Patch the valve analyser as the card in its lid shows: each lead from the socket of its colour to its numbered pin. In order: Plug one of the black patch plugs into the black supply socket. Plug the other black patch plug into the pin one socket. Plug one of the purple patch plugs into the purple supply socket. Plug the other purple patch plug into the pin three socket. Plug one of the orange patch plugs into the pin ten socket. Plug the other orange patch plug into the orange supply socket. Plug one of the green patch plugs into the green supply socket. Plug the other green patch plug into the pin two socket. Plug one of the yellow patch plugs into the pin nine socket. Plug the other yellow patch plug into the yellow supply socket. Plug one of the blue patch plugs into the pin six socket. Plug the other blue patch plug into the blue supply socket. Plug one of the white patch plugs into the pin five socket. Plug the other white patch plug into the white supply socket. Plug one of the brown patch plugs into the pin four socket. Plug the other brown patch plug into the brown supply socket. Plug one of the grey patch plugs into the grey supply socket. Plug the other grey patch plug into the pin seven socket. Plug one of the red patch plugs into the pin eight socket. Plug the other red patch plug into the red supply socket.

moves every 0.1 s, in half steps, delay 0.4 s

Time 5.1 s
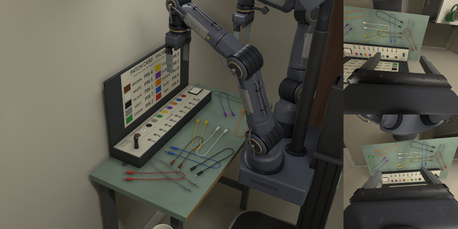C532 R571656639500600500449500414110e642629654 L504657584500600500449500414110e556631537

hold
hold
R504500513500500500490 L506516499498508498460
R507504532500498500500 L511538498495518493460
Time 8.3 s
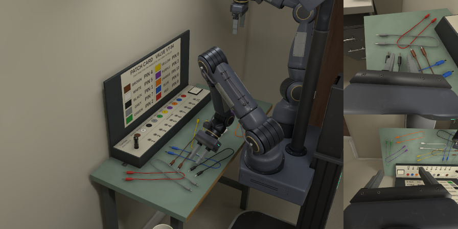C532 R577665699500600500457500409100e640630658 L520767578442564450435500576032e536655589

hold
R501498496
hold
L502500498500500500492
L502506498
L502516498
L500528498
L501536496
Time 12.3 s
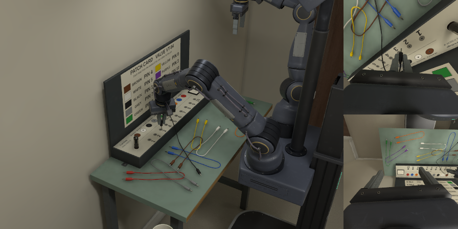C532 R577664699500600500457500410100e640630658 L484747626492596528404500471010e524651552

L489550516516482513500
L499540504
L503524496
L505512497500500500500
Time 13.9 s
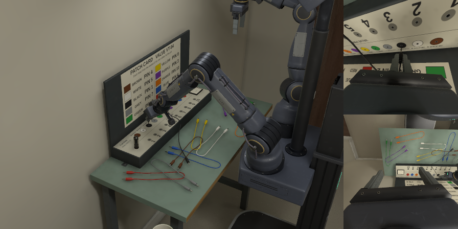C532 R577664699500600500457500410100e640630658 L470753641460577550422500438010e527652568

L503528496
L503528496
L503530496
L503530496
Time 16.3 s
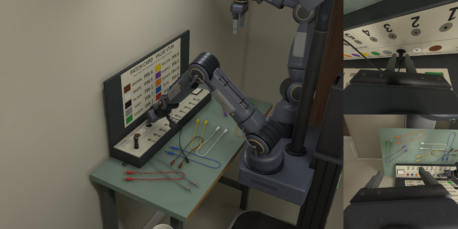C532 R577664699500600500457500410100e640630658 L472755638461578549422500437024e528651568

L558434435453514465500
L565450428449516465500
L570474425447516466500
L573492421447516468500
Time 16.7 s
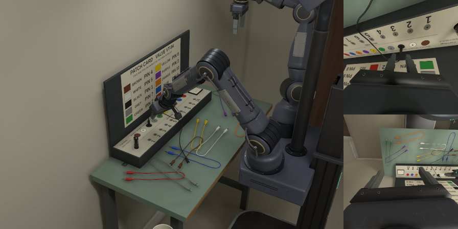C532 R577664699500600500457500409100e640630658 L480742630467584543421500439032e534643555

L571512421445514468500
L566532424444514470500
L558554433442516472500e461534558
L548572445442516474500
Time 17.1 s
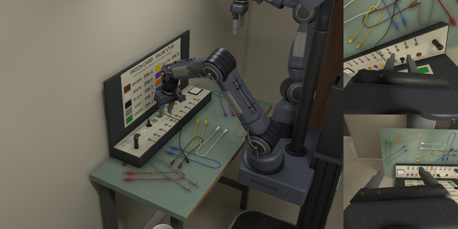C532 R577664699500600500457500410100e640630658 L492731616491599513415499448032e538640549

L541586452443514476500
L538590456443514478500
L536590460447514480500
L523580472458510485500
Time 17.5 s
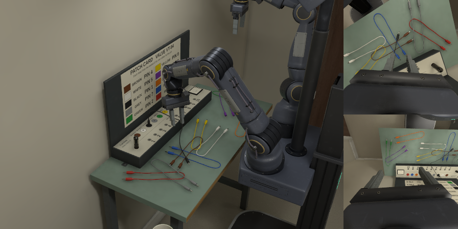C532 R577664699500600500457500409100e640630658 L505737601511596475409499458032e534643557

L515570482470508489500
L505554493481504495500
L502534498490504498500
L500514498
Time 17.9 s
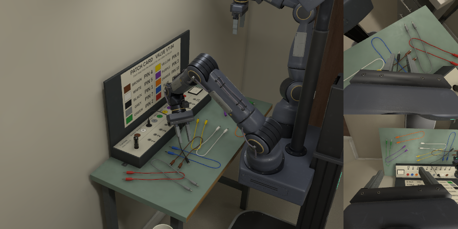C532 R577664699500600500457500410100e640630658 L513755593521577439406499467032e525657575

hold
hold
hold
hold
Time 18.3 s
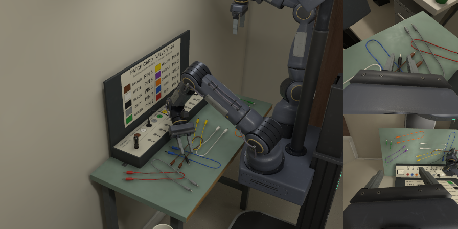C532 R577664699500600500457500409100e640630658 L515766590522564426404500471032e521669586

L504504489500500500492
L508512477
L513524460
L514532454502500498500
L510532467
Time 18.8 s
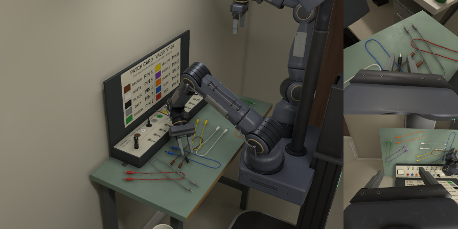C532 R577664699500600500457500410100e640630658 L515767590522564426404500471032e521670586

L504528487
L503520496
L500510498
hold
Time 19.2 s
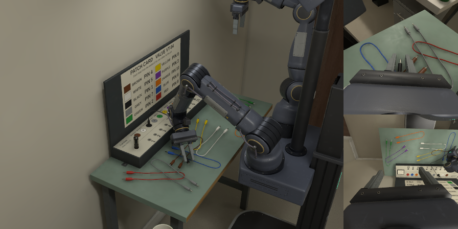C532 R577664699500600500457500410100e640630658 L517772583522564427404500471024e520670584

hold
L500500498500502500476
hold
hold
hold
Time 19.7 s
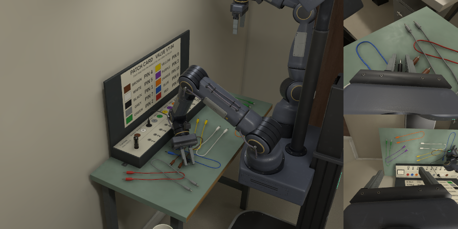C532 R578664699500600500457500410100e640630658 L517776582522564427404500471024e519672585

hold
hold
hold
hold
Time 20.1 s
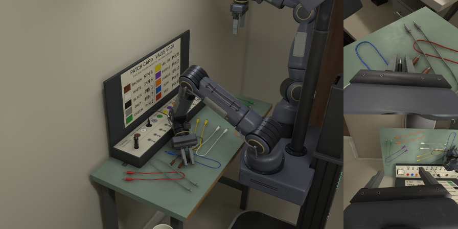C532 R577664699500600500457500410100e640630658 L517776582521564426404500472014e519672585

L503500496
L506498489
L507498483
L505498481
L504498487500498500514
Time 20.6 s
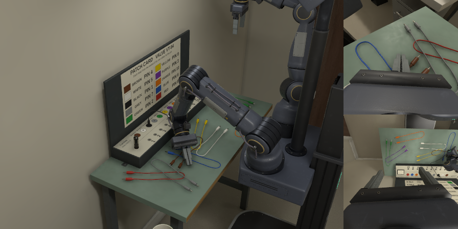C532 R577664699500600500457500410100e640630658 L517776582521564426404500472002e519672585

L503498492
hold
L500500498
hold
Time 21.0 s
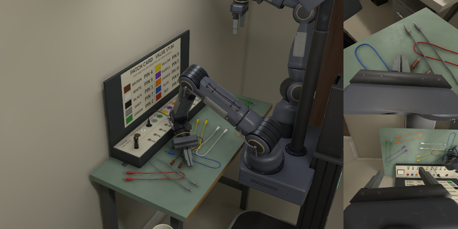C532 R577664699500600500457500410100e640630658 L518775580522564427404501472002e519671584

hold
L500494502500500500508
L499484506
L497476516
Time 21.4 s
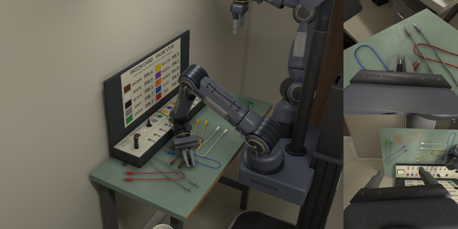C532 R577664699500600500457500410100e640630658 L518775579522564427404501471016e519671583

L493472529
L490476537
L492486533
L497494520
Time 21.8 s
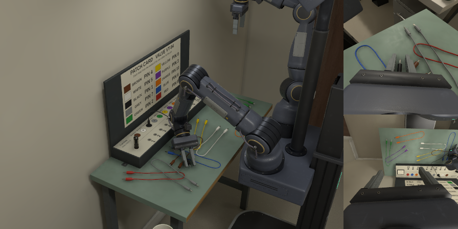C532 R577664699500600500457500410100e640630658 L518774580522564427404501471024e519670583

L499498508
hold
hold
hold
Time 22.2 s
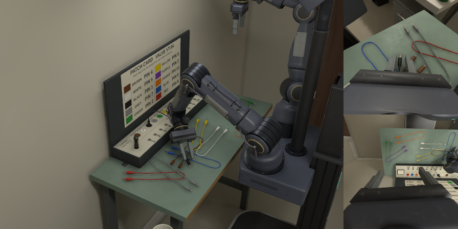C532 R577664699500600500457500410100e640630658 L516770586522564427404500471024e520670585

L500510498500502502500
L502522498
L502528498
L500526498502502500500
L500516498
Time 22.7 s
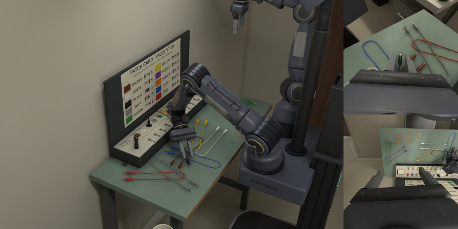C532 R577664699500600500457500409100e640630658 L516770587522564427404501471024e520670586

L502508498500502500476
hold
hold
hold
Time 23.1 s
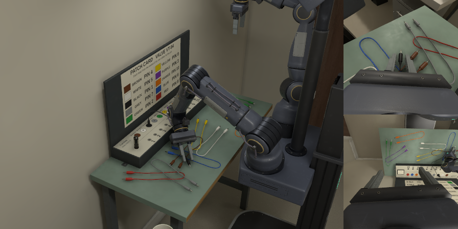C532 R577664699500600500457500410100e640630658 L516775587521564426404500473024e520673587

hold
hold
L498498498502500502500
L498484498506498503500
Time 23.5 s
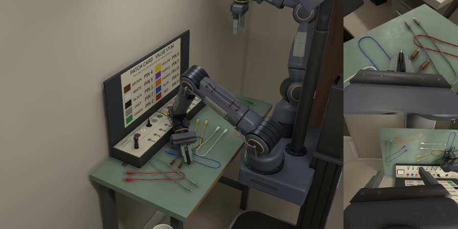C532 R578664699500600500457500410100e640630658 L516776587520564426404500474011e520674588

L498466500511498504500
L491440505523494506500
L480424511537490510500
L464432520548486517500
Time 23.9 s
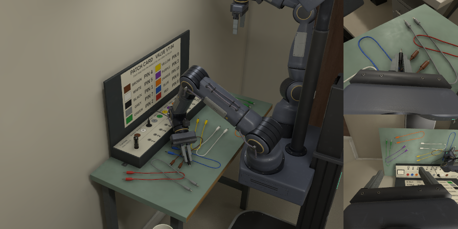C532 R577664699500600500457500410100e640630658 L516776587520564426404500474010e520674588

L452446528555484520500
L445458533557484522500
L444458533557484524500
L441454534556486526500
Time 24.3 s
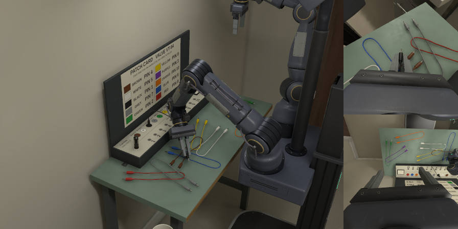C532 R577664699500600500457500409100e640630658 L514765589519576438405499470011e522662578

L440452532556486528500
L440452532556484528500
L440450532556484530500
L437446534555484532500
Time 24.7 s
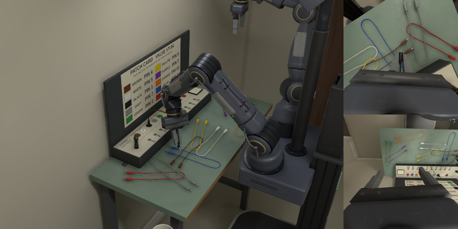C532 R577664699500600500457500409100e640630658 L503756595511596474409499459010e528649559

L440446532553484534500
L438444532551484535500
L438444530547486535500
L449452526534490526500
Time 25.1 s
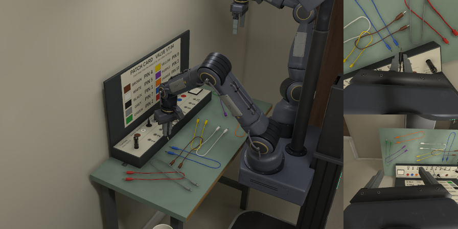C532 R577664699500600500457500410100e640630658 L490746602492599513414499449010e534642544

L462466520522494516500
L480480513511496508500
hold
hold
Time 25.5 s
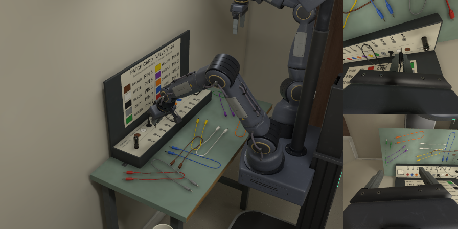C532 R577664698500600500457500410100e640630658 L477735608467584543420499440010e539639536

hold
hold
hold
hold
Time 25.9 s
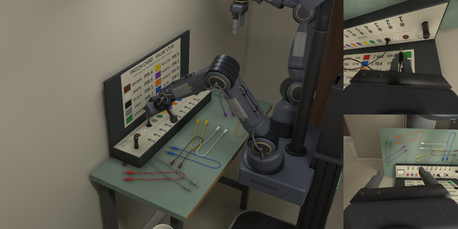C532 R577664699500600500457500410100e640630658 L472730611459576550422499437010e539640535

hold
L502512498500502500500
L502528500
L502556500500502498500
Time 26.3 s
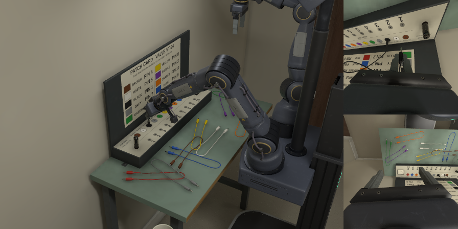C532 R577664699500600500457500409100e640630658 L472730611459576550422499437010e539640535

L502574500
L502578498
L502570498
L502552498
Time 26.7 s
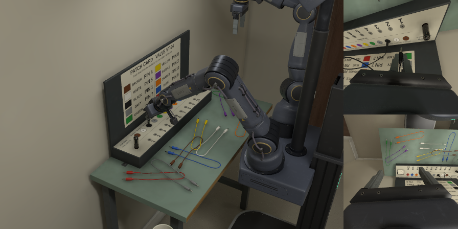C532 R577664698500600500457500410100e640630658 L472733611459576550422499438010e537641535

L502536498
L502516498
hold
hold
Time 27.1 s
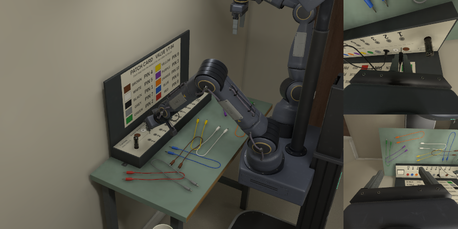C532 R577664699500600500457500410100e640630658 L472748611460577550422500438010e529646540

hold
hold
hold
hold
L500498500
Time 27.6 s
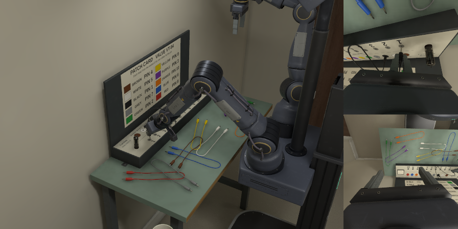C532 R577664699500600500457500409100e640630658 L472753611460577550422500438010e527648542

hold
L502498500
hold
L502502498
L502510498
L502518498
L502520498
L500516498
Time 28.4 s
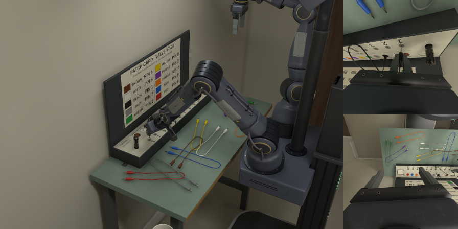C532 R577664699500600500457500410100e640630658 L472753612460577550422500438010e527648542

hold
hold
hold
hold
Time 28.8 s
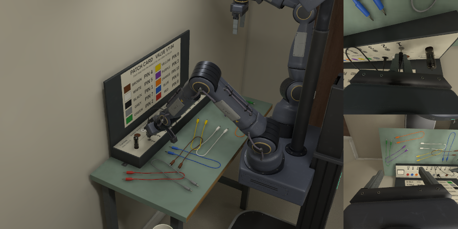C532 R578664698500600500457500409100e640630658 L472755612460576551422500438010e526649543

L503506496
L503498496498498500500
L503494496505498505500
L502496498511500508500
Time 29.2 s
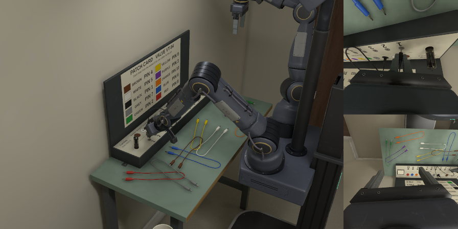C532 R577664699500600500457500410100e640630658 L472755612460576551421500438010e525649543

L502504498511500508500
L502514498
hold
L502512498
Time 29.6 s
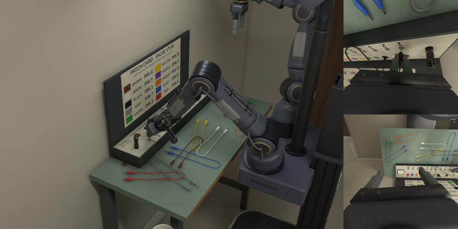C532 R577664699500600500457500410100e640630658 L472755612458574552422500437010e526649544

hold
hold
L502502498
L502490498
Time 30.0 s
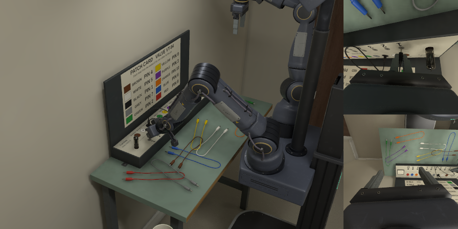C532 R578664698500600500457500409100e640630658 L472755612455570555422500437010e525650542

L502476498
L502458500
L504442501
L502426498
L500416498
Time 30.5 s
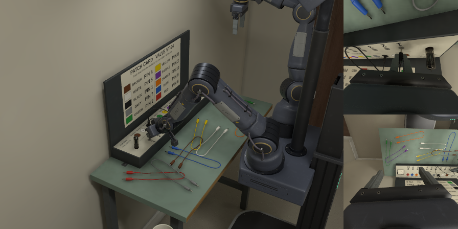C532 R577665699500600500457500410100e640630658 L472755611456571555422500437010e525650542

L500418498
L500436500
L502458500
L502480498
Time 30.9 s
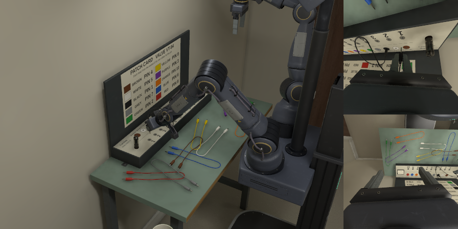C532 R577664699500600500457500410100e640630658 L472744612456571555422500437010e531645538

hold
hold
L502498500
hold
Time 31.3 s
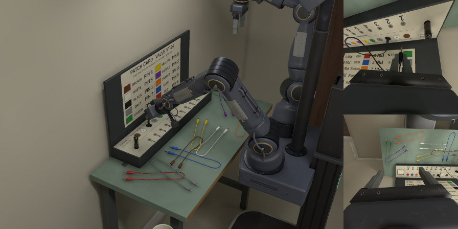C532 R577664698500600500457500409100e640630658 L472731612456571555422500438010e538641533

hold
hold
hold
L500512500
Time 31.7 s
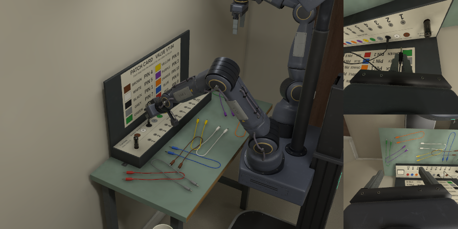C532 R577664699500600500457500410100e640630658 L472730611456571555422500437010e539641532

L500528500
L502556500
L502574498
L502580498
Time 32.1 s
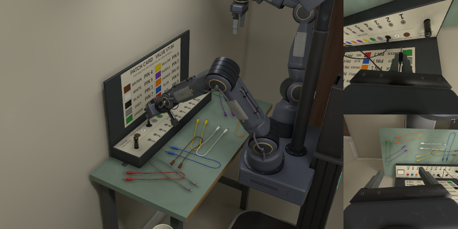C532 R577664699500600500457500410100e640630658 L472730612456571555422500437010e539640532

L500568498
L502552498
L502536498
L502518498
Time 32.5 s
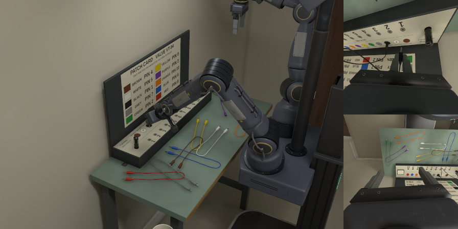C532 R577664699500600500457500410100e640630658 L472741612456571555422500438010e533644536

hold
hold
hold
L500506500
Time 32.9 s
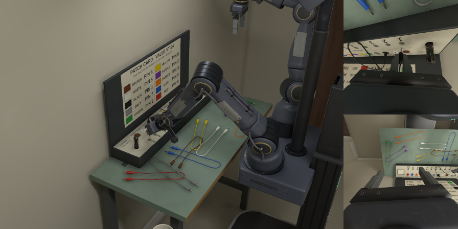C532 R577664699500600500457500410100e640630658 L472752612456571555422500438010e527648541

L500514498
L500520498
L500518498
hold
hold
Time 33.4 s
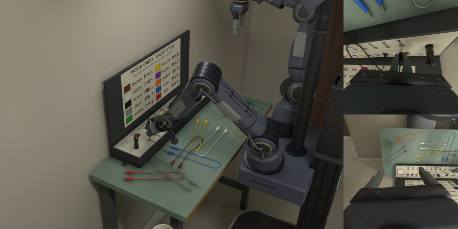C532 R577664698500600500457500409100e640630658 L472754612456571555422500438010e526649542

hold
L503502496
L503492496500500498500
L502488498509500506500e500500490
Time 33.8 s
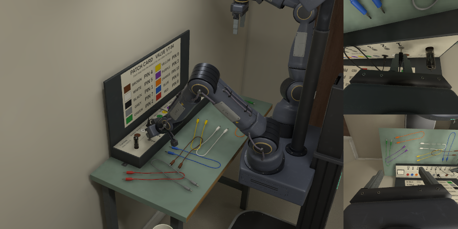C532 R578664698500600500457500409100e640630658 L472755612455570556422500438010e524650542

L500484498522500516500e492508486
L502488498523500518500e486516487
L502492498520500516500
L502494500512500510500
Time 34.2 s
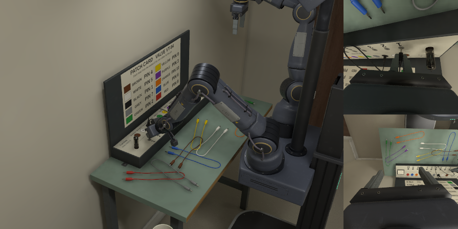C532 R577665699500600500457500410100e640630658 L472755612456571555422500438010e525650542

hold
hold
hold
L502506500
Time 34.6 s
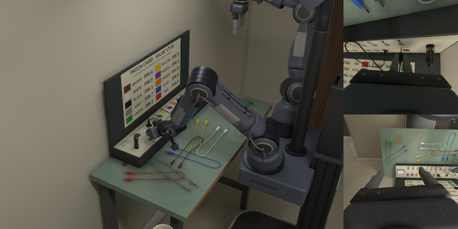C532 R577664698500600500457500410100e640630658 L472753612449557564422500438010e523652539

L502514500
L500520498
L500518498
hold
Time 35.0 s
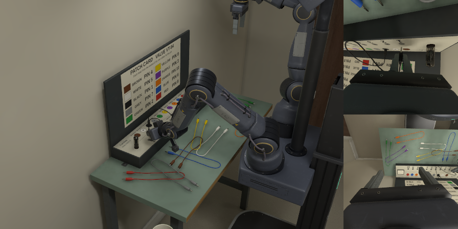C532 R577664699500600500457500410100e640630658 L472753612448555565422500438010e522653539

L502504498
hold
hold
L502508498
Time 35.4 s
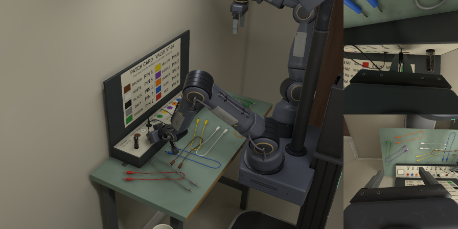C532 R577664698500600500457500410100e640630658 L472757612448555566422500438010e520655540

L502516498
L502522498
L502524498
L502530498
L503534496
